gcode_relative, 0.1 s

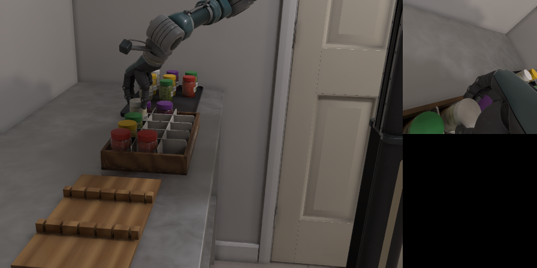R 564 -98 103, 1 0 -100, 70 -71 1, 39, tips 15 19 124, 23 73 125, 6 74 125, -10 42 56, -22 42 51. Base. Camera 316 1021 446, 6 -93 -36, -100 -8 3

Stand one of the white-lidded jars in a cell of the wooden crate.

G91 G1 X0.1 Y-0.1 Z-5.2 A0.0 B0.0 C0.0 S24.7
